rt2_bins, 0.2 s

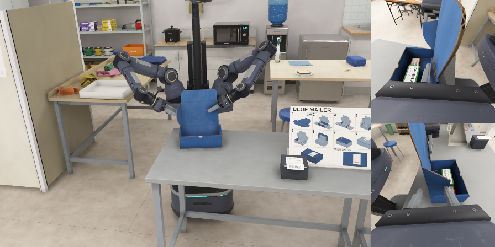R 439 -149 172, 1 85 -53, 100 1 3, 55. L 427 60 172, 2 -86 -51, -100 -1 -4, 11. Base. Camera 2368 -20 912, -92 -3 -39, -1 100 -5

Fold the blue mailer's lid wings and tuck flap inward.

0 130 151 128 129 128 128 129 128 128 128 128 128 128 255 128 128 128
